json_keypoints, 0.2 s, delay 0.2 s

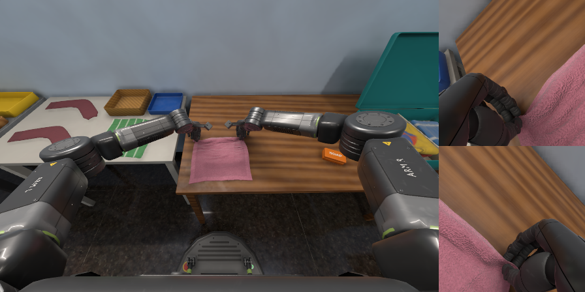R 608 -108 20, -7 -1 -100, 98 16 -7, 2, tips 16 42 122, 21 58 125, 4 59 125, -12 55 122, -28 56 109. L 597 117 20, -7 1 -100, -99 14 7, 1, tips 17 -42 122, 21 -58 125, 4 -57 124, -13 -54 122, -27 -56 110. Base. Head 0 48. Camera 103 0 589, 62 0 -79, 0 -100 0
{"right": {"points": [616.2, -106.2, 139.5, 597.2, -109.8, 20.5, 618.6, -106.2, 19.0], "thumb": [16.2, 41.7, 121.8], "index": [21.2, 58.4, 124.9], "middle": [3.6, 58.6, 124.6], "ring": [-12.4, 54.6, 121.7], "little": [-28.1, 56.2, 109.4]}, "left": {"points": [604.9, 115.6, 139.5, 586.5, 118.2, 20.5, 606.8, 115.3, 19.1], "thumb": [17.0, -42.0, 122.0], "index": [21.1, -58.1, 124.7], "middle": [4.5, -57.0, 123.8], "ring": [-12.8, -53.9, 121.7], "little": [-27.3, -56.0, 109.5]}, "base": [0.0, 0.0, 0.000], "head": [0.001, 0.837]}

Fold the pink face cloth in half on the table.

{"right": {"points": [609.8, -106.0, 160.4, 591.7, -109.4, 41.4, 611.4, -106.1, 40.0], "thumb": [16.2, 49.8, 118.9], "index": [20.8, 51.7, 122.6], "middle": [4.1, 56.4, 123.4], "ring": [-12.4, 55.4, 121.7], "little": [-28.0, 56.1, 109.4]}, "left": {"points": [597.8, 115.4, 159.9, 579.9, 117.8, 40.8, 599.6, 115.0, 39.5], "thumb": [17.1, -49.9, 119.0], "index": [20.1, -50.4, 122.7], "middle": [4.5, -54.4, 123.4], "ring": [-12.8, -53.4, 121.6], "little": [-27.1, -55.3, 109.5]}, "base": [0.1, 0.1, 0.000]}
